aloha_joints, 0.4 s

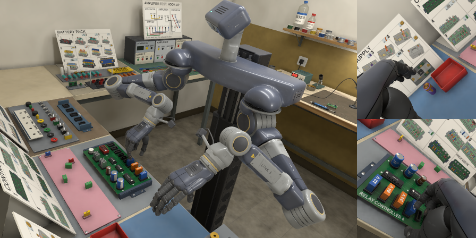R joints 53 65 -116 143 15 -96 90, 316 -124 65, 6 2 -100, 100 1 6, 22, tips 15 21 124, 15 71 124, 6 43 74, -10 40 66, -21 40 60. L joints 73 62 -65 128 56 -83 27, 438 236 192, 19 -4 -98, -96 20 -20, 96, tips 15 12 123, 21 -106 124, 4 -106 125, -13 -107 122, -28 -104 102. Torso joints 560. Base. Camera 832 599 741, -62 -62 -48, -75 64 14
[1.278, 1.087, -1.126, 2.234, 0.977, -1.457, 0.469, 1.00, 0.015, 0.012, 0.123, 0.021, -0.106, 0.124, 0.004, -0.106, 0.125, -0.013, -0.107, 0.122, -0.028, -0.104, 0.102, 0.922, 1.132, -2.018, 2.503, 0.259, -1.683, 1.563, 0.23, 0.015, 0.021, 0.124, 0.015, 0.071, 0.124, 0.006, 0.043, 0.074, -0.010, 0.040, 0.066, -0.021, 0.040, 0.060, 0.560, 0.000, 0.000, 0.000]

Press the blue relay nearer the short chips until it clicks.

[1.269, 1.096, -1.119, 2.228, 0.982, -1.461, 0.474, 1.00, 0.015, 0.012, 0.123, 0.021, -0.106, 0.124, 0.004, -0.106, 0.125, -0.013, -0.107, 0.122, -0.028, -0.104, 0.102, 0.919, 1.127, -1.998, 2.475, 0.324, -1.678, 1.539, 0.25, 0.015, 0.020, 0.124, 0.015, 0.075, 0.126, 0.006, 0.044, 0.074, -0.010, 0.041, 0.066, -0.021, 0.040, 0.060, 0.558, 0.000, 0.000, 0.000]
